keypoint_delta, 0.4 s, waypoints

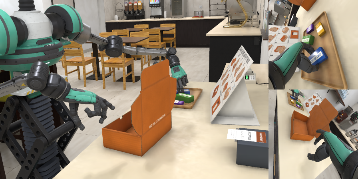R -154 342 825, 15 98 9, 86 -17 48, 73, tips 15 17 124, 25 132 108, 6 77 126, -10 40 66, -22 39 59. L 231 473 1528, 27 96 0, 1 0 100, 47, tips 15 -15 124, 24 -77 125, 6 -77 125, -10 -40 66, -21 -39 60. Base. Camera 495, -2 28 96, 100 5 0

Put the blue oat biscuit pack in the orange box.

R500500500504499502496501498t500500500i500500500m500500500r500500500l500500499 L500500500500500483500500517t501488499i499505499m500504499r500500497l501500497
